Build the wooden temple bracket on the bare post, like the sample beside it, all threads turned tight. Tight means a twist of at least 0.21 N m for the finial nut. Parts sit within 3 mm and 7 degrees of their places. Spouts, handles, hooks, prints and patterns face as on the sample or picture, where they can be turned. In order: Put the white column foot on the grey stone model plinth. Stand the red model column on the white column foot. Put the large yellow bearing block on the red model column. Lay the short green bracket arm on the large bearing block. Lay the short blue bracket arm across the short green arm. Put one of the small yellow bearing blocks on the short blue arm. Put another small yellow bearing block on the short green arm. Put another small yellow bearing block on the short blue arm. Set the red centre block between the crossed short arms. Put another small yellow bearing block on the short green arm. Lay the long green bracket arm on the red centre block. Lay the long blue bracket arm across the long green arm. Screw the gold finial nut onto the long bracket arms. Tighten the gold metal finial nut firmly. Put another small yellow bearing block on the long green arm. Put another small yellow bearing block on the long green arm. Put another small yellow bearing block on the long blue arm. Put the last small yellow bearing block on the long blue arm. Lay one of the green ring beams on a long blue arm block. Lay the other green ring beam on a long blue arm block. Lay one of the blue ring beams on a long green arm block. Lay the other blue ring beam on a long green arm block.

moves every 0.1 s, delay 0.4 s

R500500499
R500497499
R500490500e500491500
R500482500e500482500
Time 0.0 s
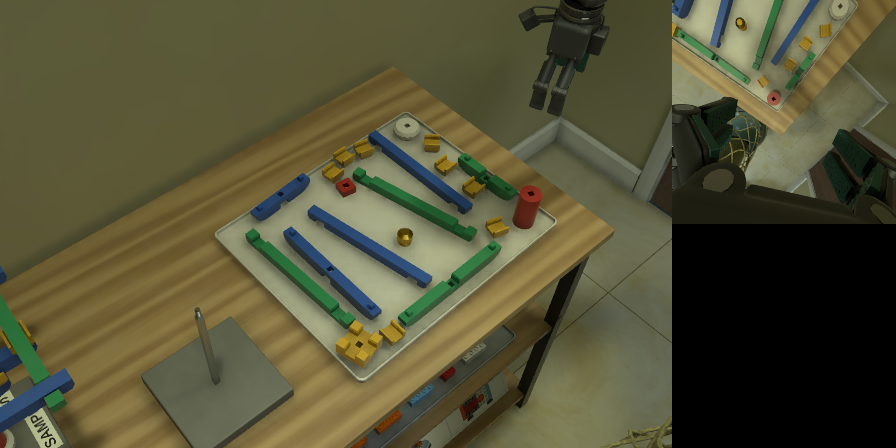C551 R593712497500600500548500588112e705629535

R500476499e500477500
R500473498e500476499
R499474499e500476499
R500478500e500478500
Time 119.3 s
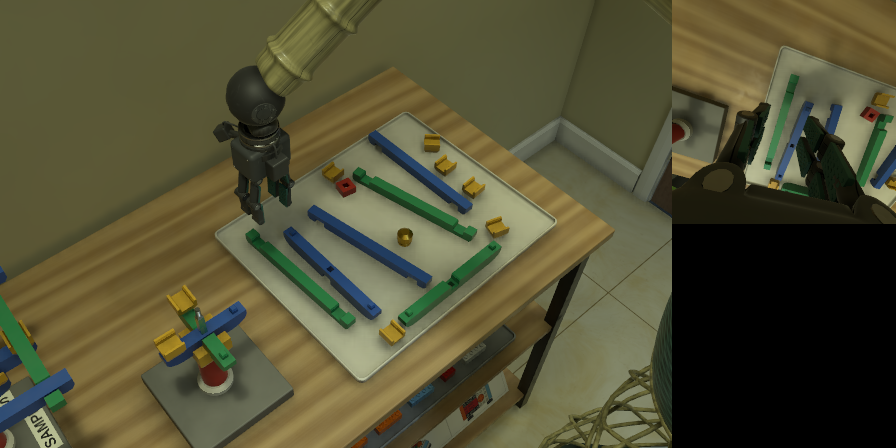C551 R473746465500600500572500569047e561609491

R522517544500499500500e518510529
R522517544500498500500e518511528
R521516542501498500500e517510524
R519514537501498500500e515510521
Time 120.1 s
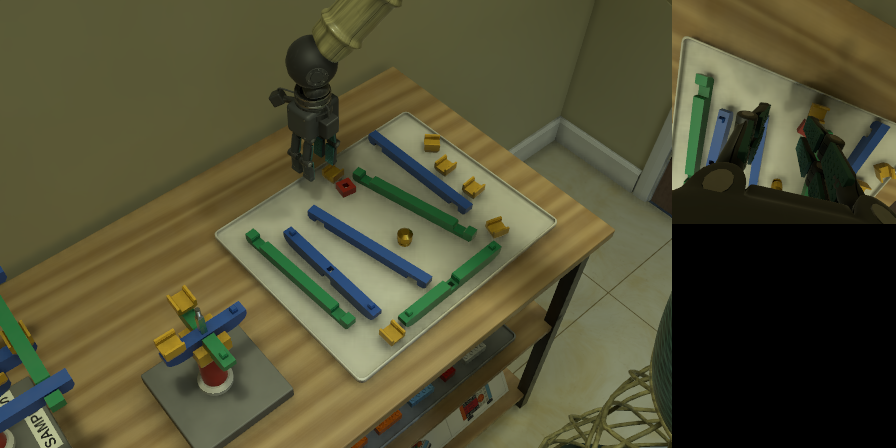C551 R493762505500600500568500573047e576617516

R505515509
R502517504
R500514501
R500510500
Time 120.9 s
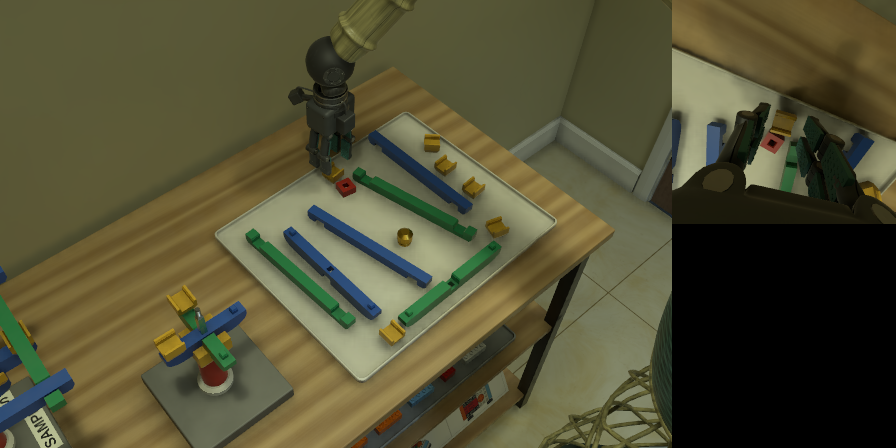C551 R499773518500600500567500574047e580625524

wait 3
R499507499
R499514500
R500516500e495512501
R500511500e497509502
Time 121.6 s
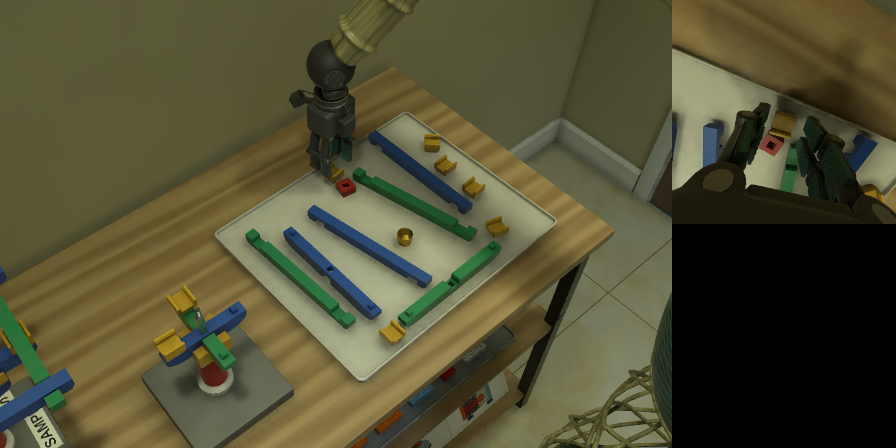C551 R499775518500600500567500574047e579626524

R501506500e498505501
Re499501500
hold
R500499499500500500476
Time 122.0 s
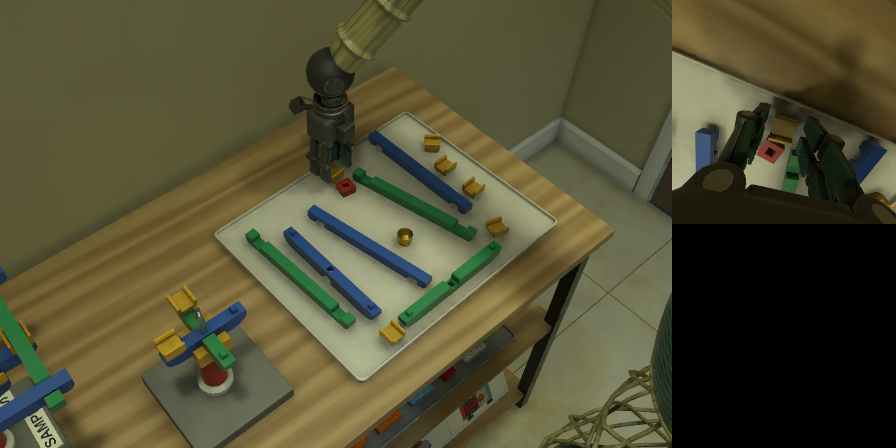C551 R499779518500600500567500574047e577629524

hold
hold
hold
hold
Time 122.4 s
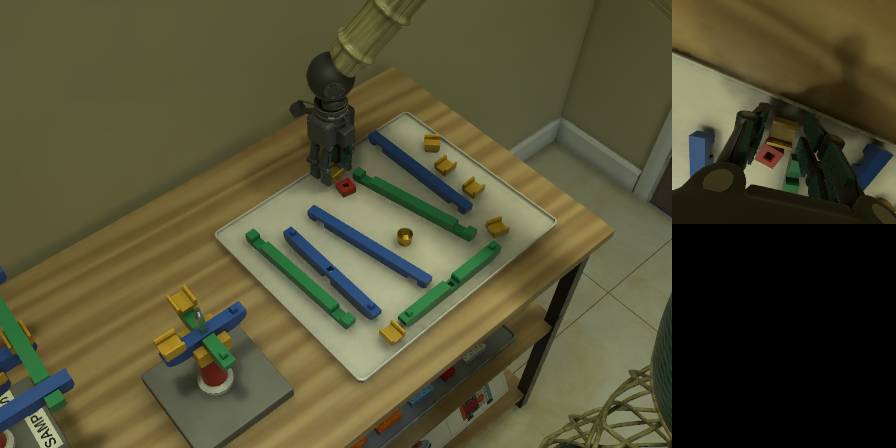C551 R499781518500600500567500574047e577630524

hold
R500489499
R499478498
R497469491e507481497
R495467483500501500500e505479493
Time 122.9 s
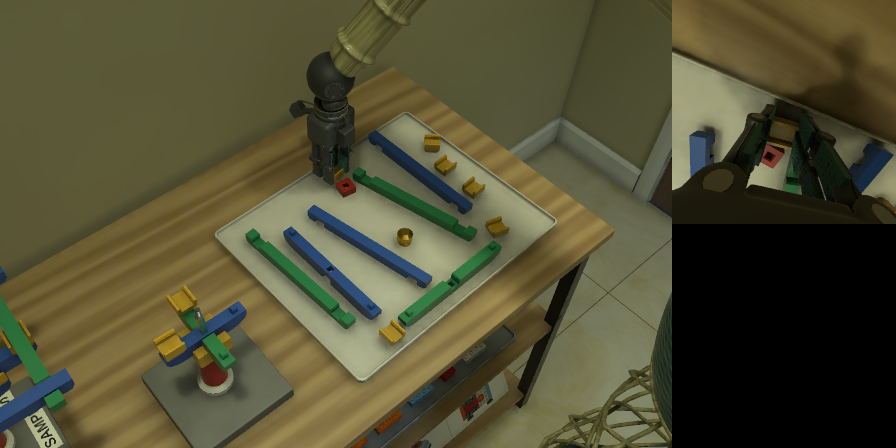C551 R499781518500600500567500574032e577630524

R491471471e496479485
R487476461500501499500e489481479
R484479454500502499500e485483475
R484480452500502500500e484484473
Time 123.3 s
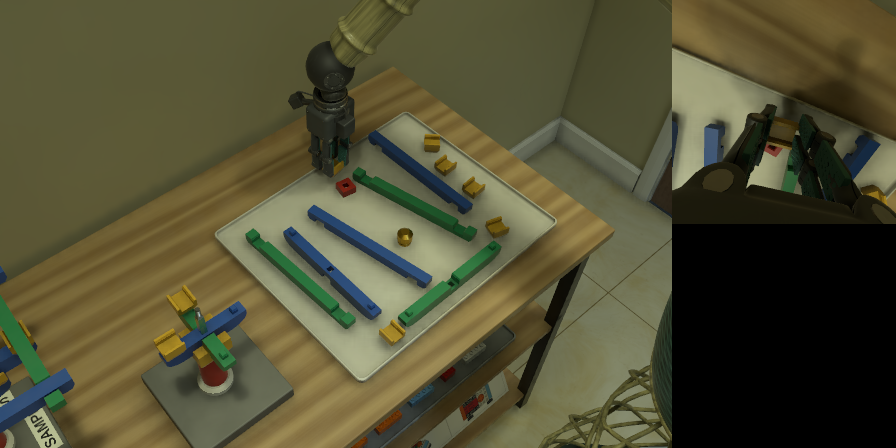C551 R499773516499600500567501574032e579625523

R484479451500502500500e485484472
R484479451e486485472
R484479450499502500500e486486472
R483479451e486487472
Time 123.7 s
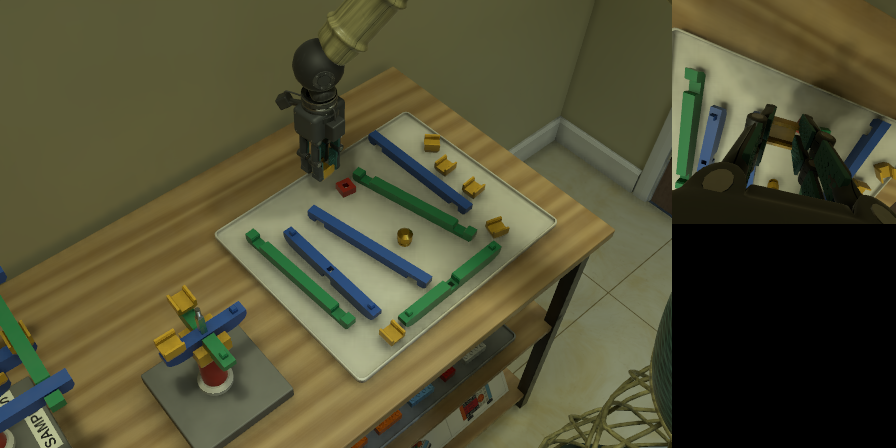C551 R494762501500600500569500573032e575616515

R483479451500502500500e487488471
R484480452500502500500e488490471
R484480451e489490471
R484479451500501500500e489490470
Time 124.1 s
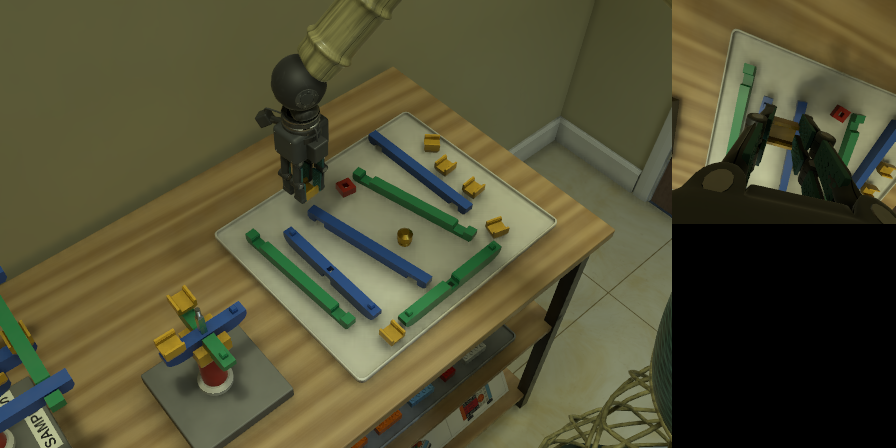C551 R487753480500600500571500571032e569609502

R484479451500502500500e489491470
R484479451499502500500e490492470
R484479451499502500500e490494470
R484479452500502500500e491495470
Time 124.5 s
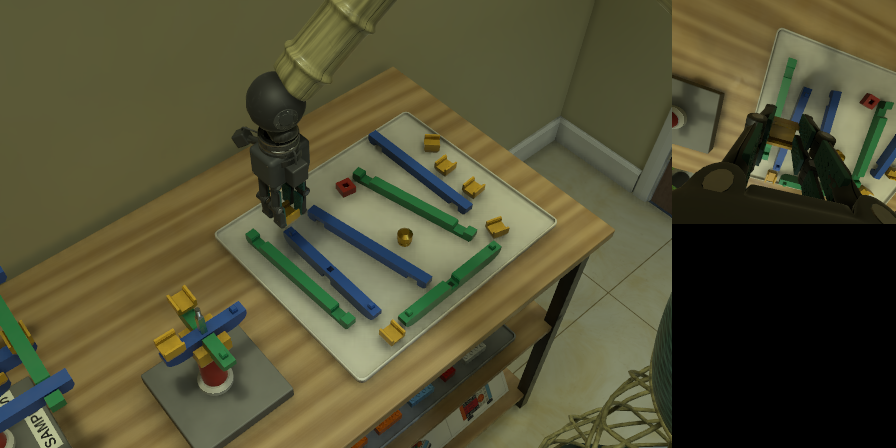C551 R480744459500600500572500569032e563604489

R485480454e491496470
R486482456500501501500e492497472
R488484461499502500500
R489487468
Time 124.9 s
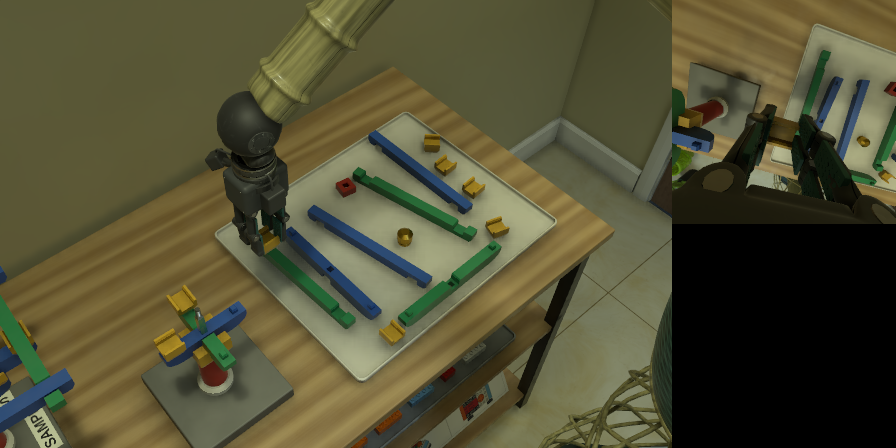C551 R473735437500600500574500567032e558601475

R491492475
R494497481500500501500
R496506488
R498513494
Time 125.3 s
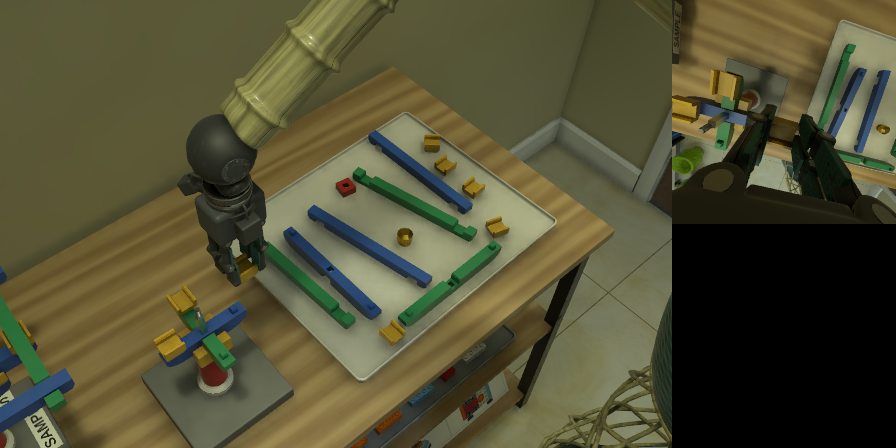C551 R467728420500600501576500565032e555599462

R499514499
R500511500
R501506500
R501503499
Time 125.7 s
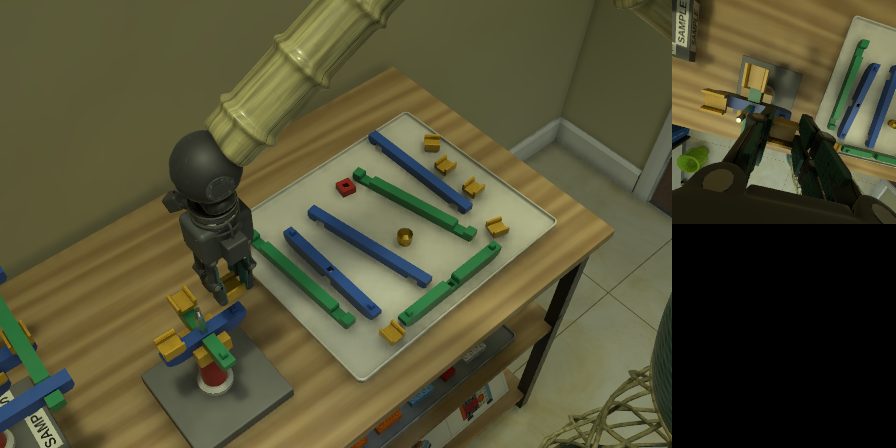C551 R464725410500600500576500565032e552600456

R500501499500501500500e499503503
Re499503503
hold
hold
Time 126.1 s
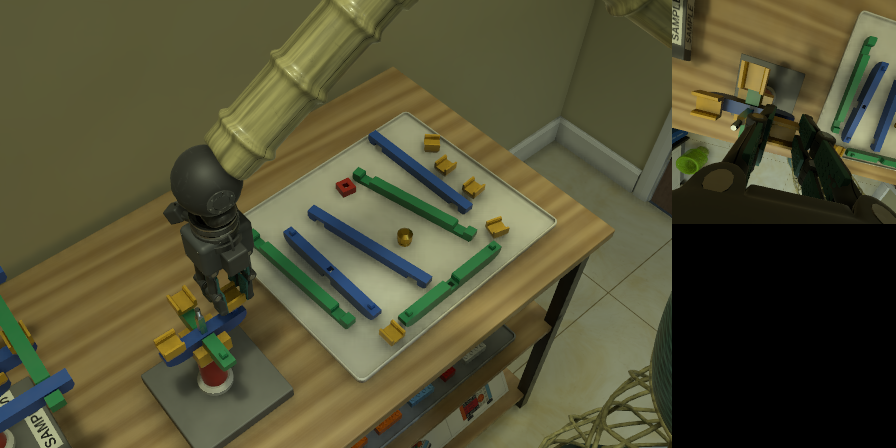C551 R463731409500600500576500565032e551603455

hold
hold
hold
hold
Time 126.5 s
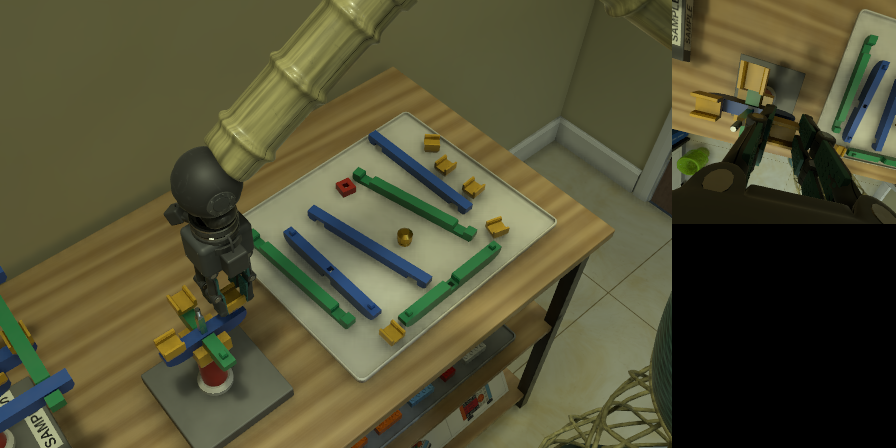C551 R463731409500600500577500564032e550603456

R500500500
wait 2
R501501500
R501503500
R501504500500499499500
R500505500
R500505500
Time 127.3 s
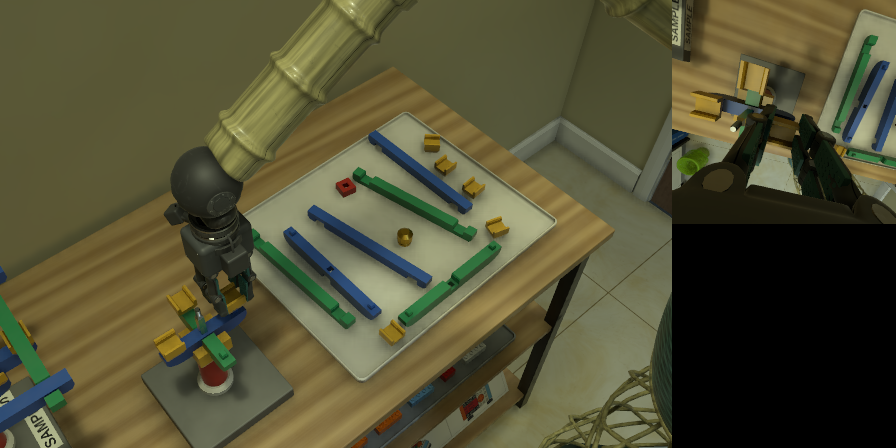C551 R463731409500600500577500564032e550603456

R500505500
R501504500
R500504500
R500505500
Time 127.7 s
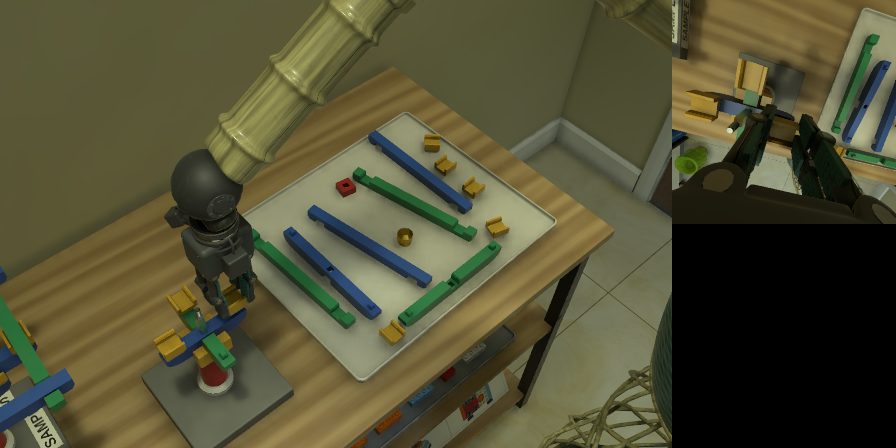C551 R464733409501600500576499565032e550605456

R500505500
R501506500
R501506500
R500506500
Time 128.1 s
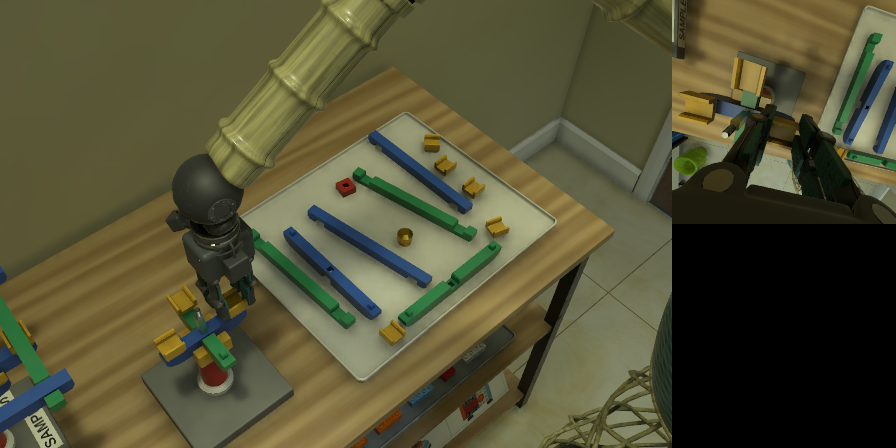C551 R464735410501600500576500565032e549605456

hold
hold
R500503500
R500500500501500499510
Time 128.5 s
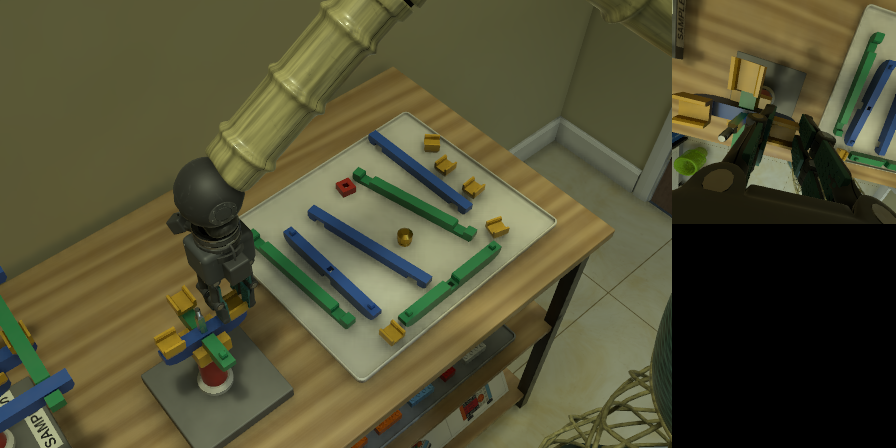C551 R464736410500600500576500565032e549606455

R500500500500500500507
R501500500500500500500
hold
hold
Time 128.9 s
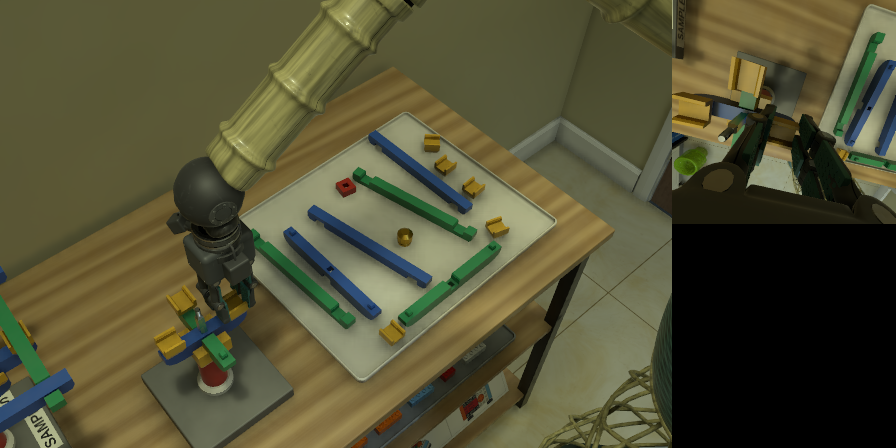C551 R464736410500600500576500565032e549606455

hold
R500490500
R500479500500500500505
R502471502500499500500e510486507
R504470507500497500500e512485512
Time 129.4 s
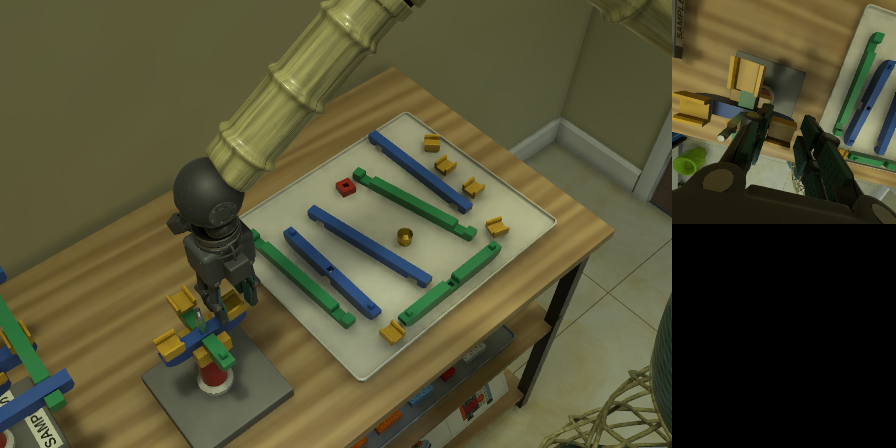C551 R464736410501600500576499565039e549606455

R507481518500493500500e512489519
R511497528500489500500e511496527
R516511537500485500500e510502535
R519518544500482500500e510506540
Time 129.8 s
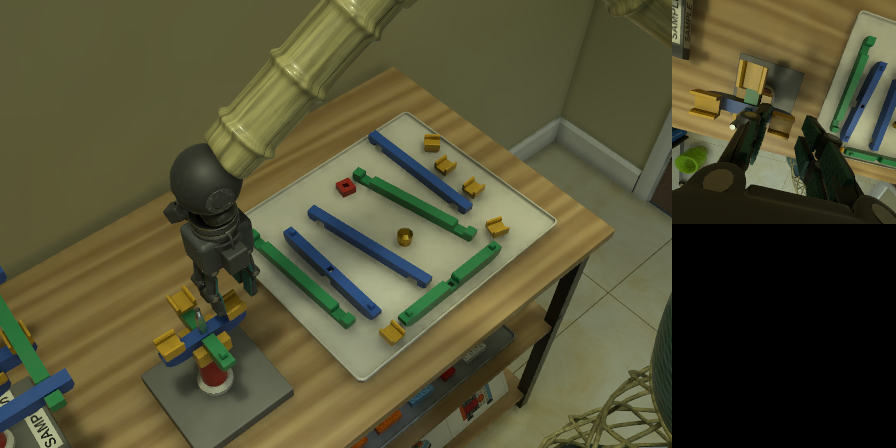C551 R464730410501600500576499565043e551602456

R520522546500481500500e511508541
R520522546500481499500e511510540
R520522545500481499500e513511540
R520522546500481500500e514512540
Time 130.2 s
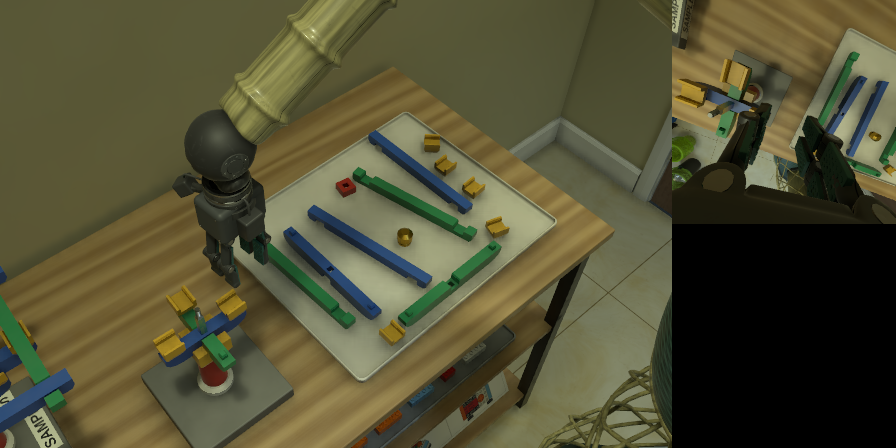C551 R468726421500600500565500576044e557599467

R520522546500481500500e516513540
R520521546501482500500e516514538
R520521546501482500500e517515537
R519521545500481500500e518516536
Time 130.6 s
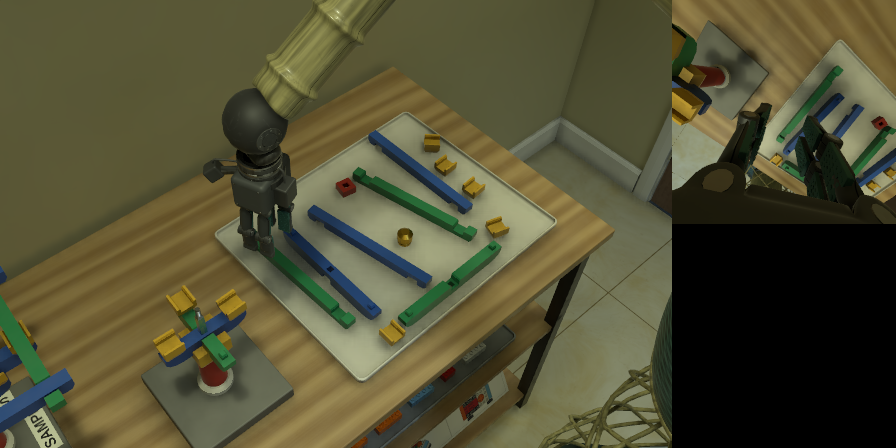C551 R477735441501600500540500592044e562603485

R520521546500481500500e519517535
R521522546501481500500e520518534
R520521545501481500500e521518533
R519521545500482500500e521519531
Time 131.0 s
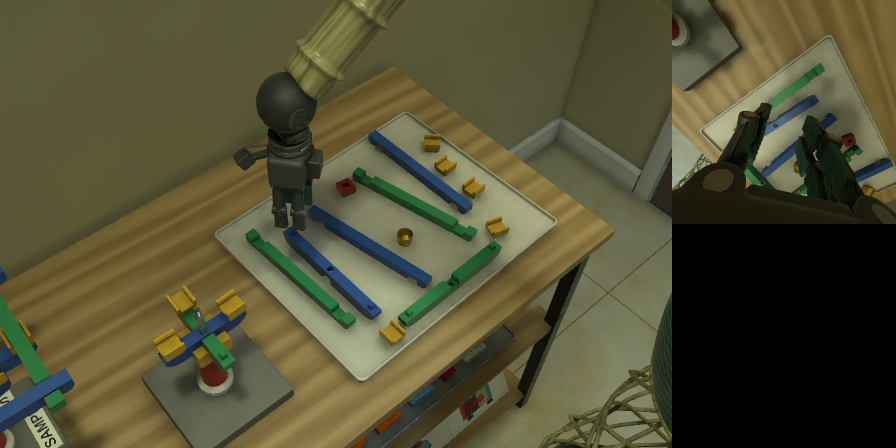C551 R486745461500600500513500599044e569610503

R518520544500482499500e522518529
R518519541500483500500e521518526
R515516535501485500500e519515522
R514514530501488500500
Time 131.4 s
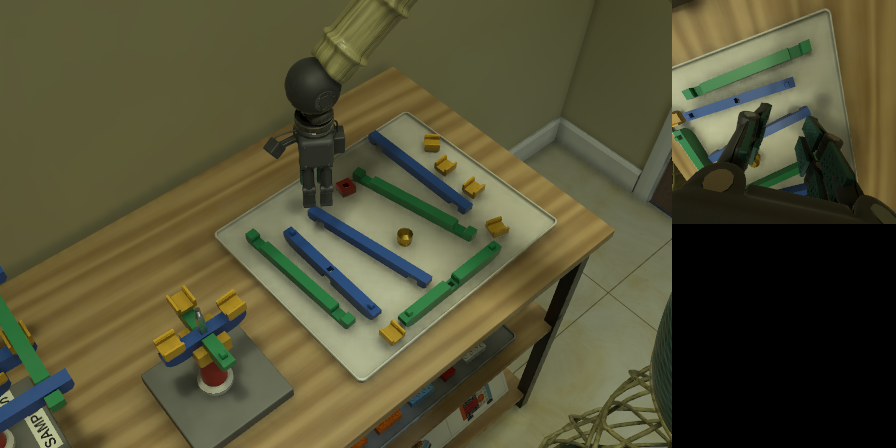C551 R494754481500600500484500599044e578617518

R511513524500490500500
R508514518500492500500
R504516511501495500500
R502518505
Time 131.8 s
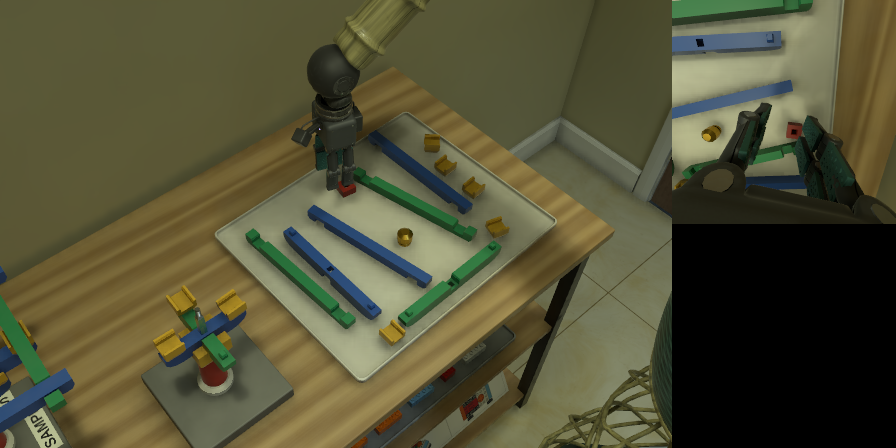C551 R502762499501600500459501591044e587625530

R501515501
R500511500
R500506499e498506501
R500503499
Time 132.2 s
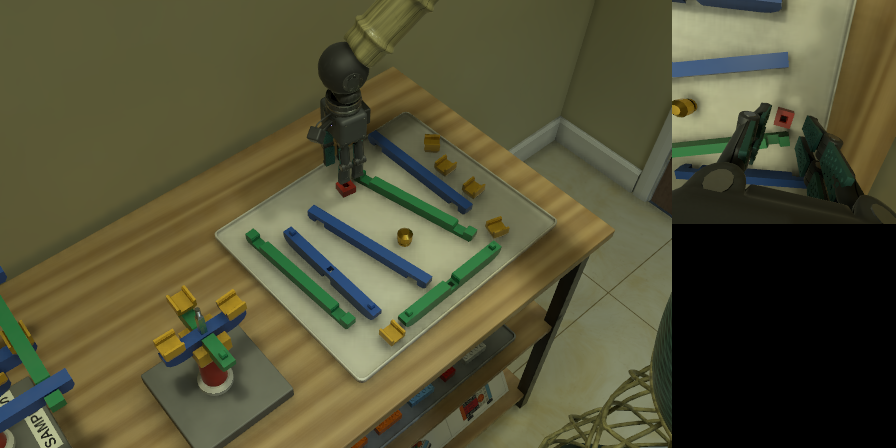C551 R505769508501600500448501586044e591630534

hold
hold
R500500499
hold
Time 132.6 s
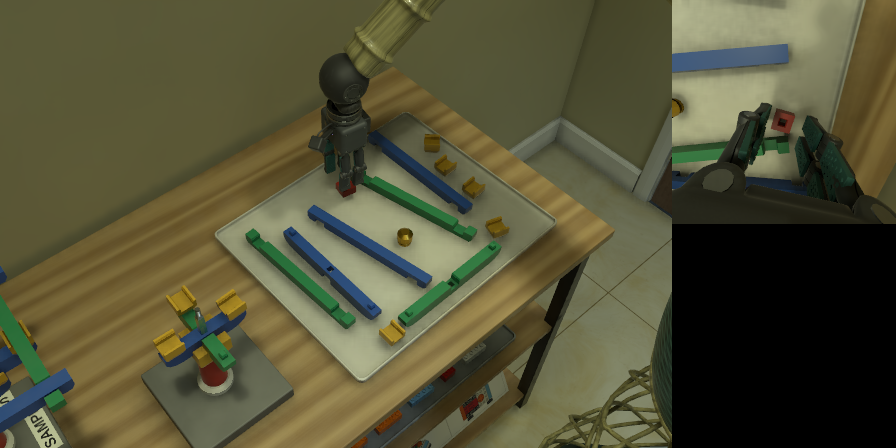C551 R506774508501600500448500586044e589633534

hold
hold
R500505499
R500510499500500501500
R500514499
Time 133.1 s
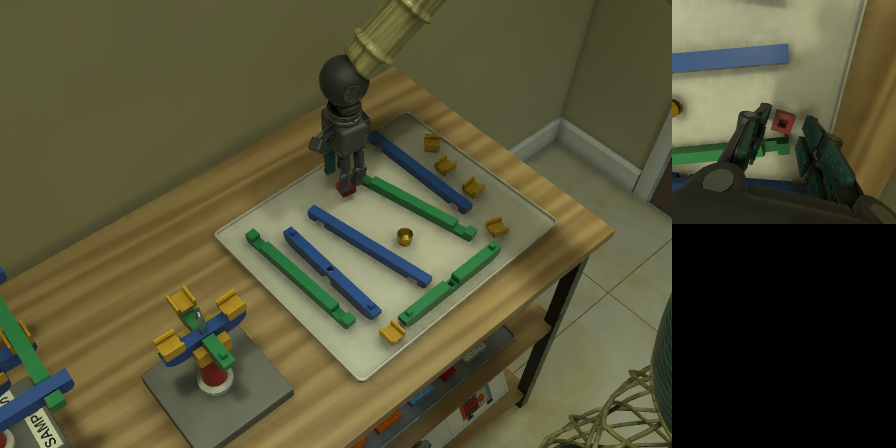C551 R506775508501600500448500586044e589633534

R500515500
R500512500
R501508499
R501504499
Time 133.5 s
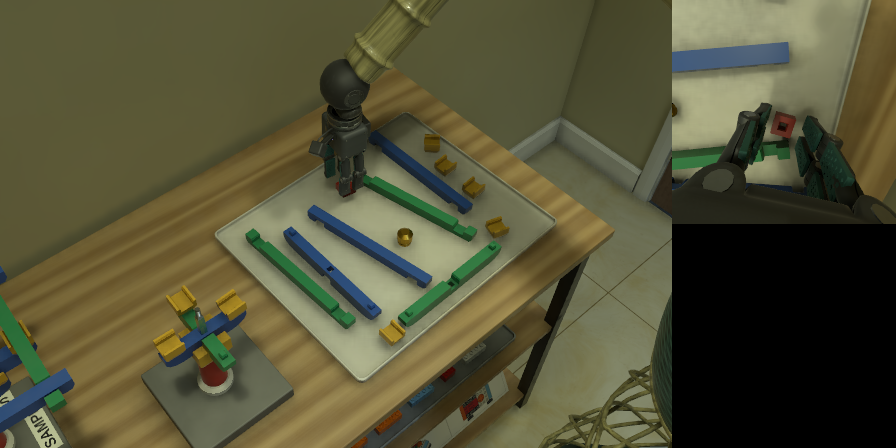C551 R506778508500600500448500586044e588635534

hold
hold
R500499500500500500477
hold
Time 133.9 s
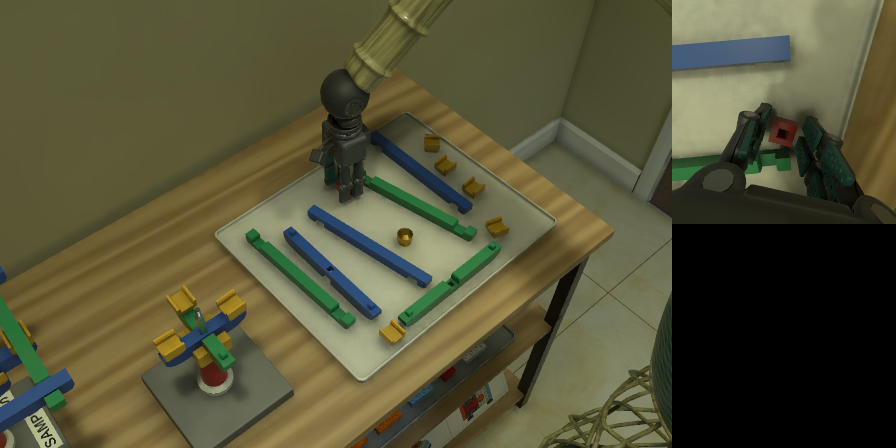C551 R506782508500600500448500586044e586637533

hold
hold
hold
hold
R500490500
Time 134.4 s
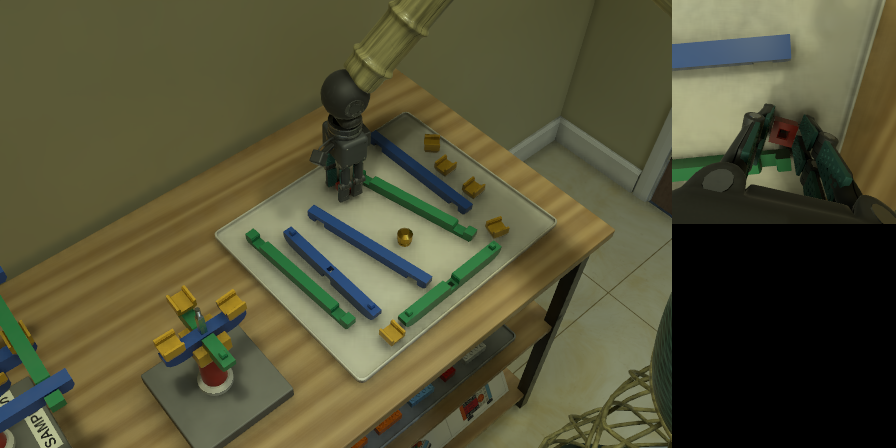C551 R506783508500600500448500586029e585637533

R499479499e509490503
R497468493500499500500e510484501
R494464485e505481496
R488467475e495481489
R483473465500499499500e486485484
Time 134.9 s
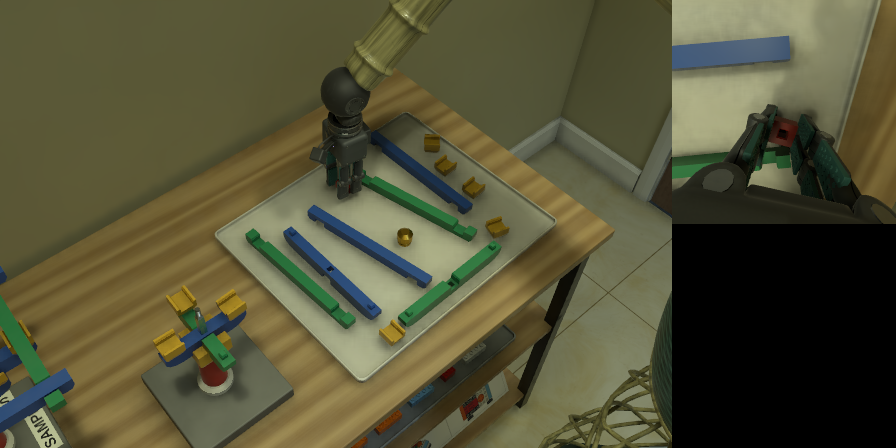C551 R506780508500600500448500586030e586636533

R480477459500498499500e481487480
R479477456500498500500e480487478
R479477455500498500500e480488477
R478476454500498500500e480488476
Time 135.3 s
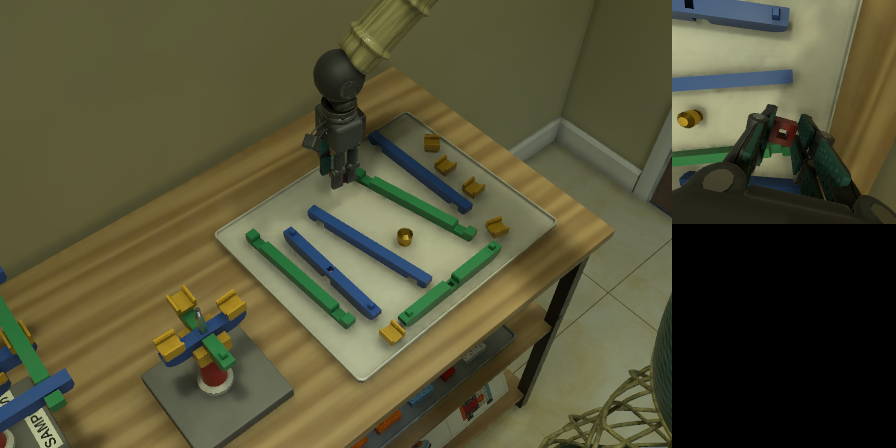C551 R502766500500600500447500585030e588629532

R478476454499498500500e480490476
R478476455e481489475
R478477455500498501500e481491474
R478477455500498501500e481492473
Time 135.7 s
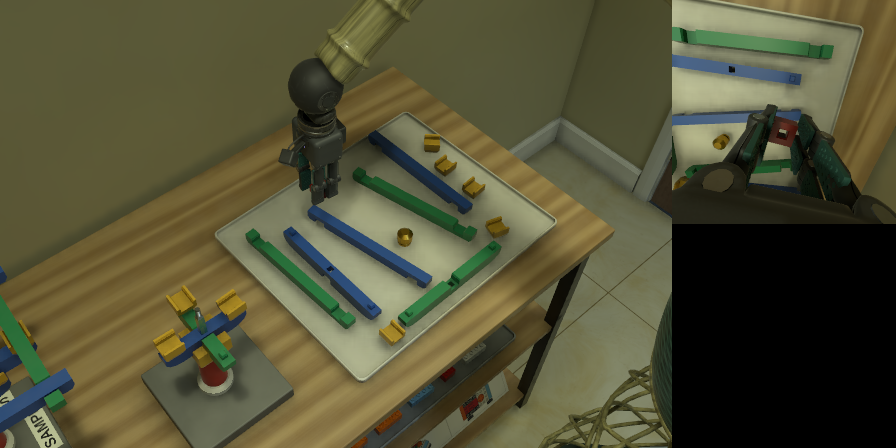C551 R493756481500600501445500583030e579623522

R479477455500498500500e482492473
R478476455499498500500e482492472
R478477456e482494472
R478476455500498500500e483495471
